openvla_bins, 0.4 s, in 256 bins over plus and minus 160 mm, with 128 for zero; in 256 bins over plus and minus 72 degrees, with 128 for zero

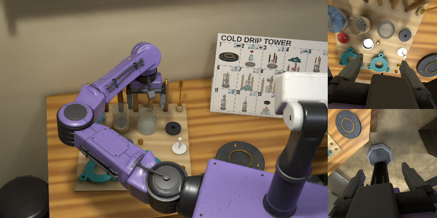R 424 81 1246, -2 67 74, 96 22 -17, 94. L -58 -16 1592, -2 68 74, 100 -1 4, 94. Base. Camera 1377, 2 -67 -74

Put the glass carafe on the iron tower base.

128 128 128 128 128 128 255 128 133 182 128 128 128 201 128 128 128
